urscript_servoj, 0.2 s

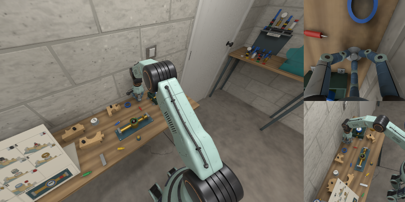R joints 10 48 67 2 54 9, 618 -116 19, 6 0 -100, 94 -35 5, 25, tips 0 -21 147, 18 10 147, -18 11 147. Torso joints 266. Base. Camera 38 164 655, 56 -40 -73, -58 -81 0
servoj([0.1829, 0.8379, 1.1672, 0.0417, 0.9363, 0.1513])
rq_move(210)
set_thumb([0.000, -0.021, 0.147])
set_index([0.018, 0.010, 0.147])
set_middle([-0.018, 0.011, 0.147])
set_torso([0.266])
set_base([0.000, 0.000, 0.0000])

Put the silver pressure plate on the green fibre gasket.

servoj([0.1823, 0.8314, 1.1760, 0.0415, 0.9327, 0.1522])
rq_move(228)
set_thumb([0.000, -0.016, 0.147])
set_index([0.013, 0.007, 0.147])
set_middle([-0.014, 0.008, 0.147])
